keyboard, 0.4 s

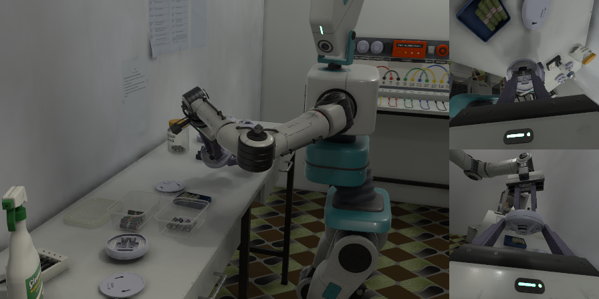R -14 526 1604, -58 -14 -80, -78 -17 60, 102. L -26 502 1582, 19 76 62, -63 -38 67, 37. Base. Camera 648, 0 30 95, 100 -2 0

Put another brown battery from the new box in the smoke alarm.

R> x10 L> d4 f20 w11 k1 e2 l2
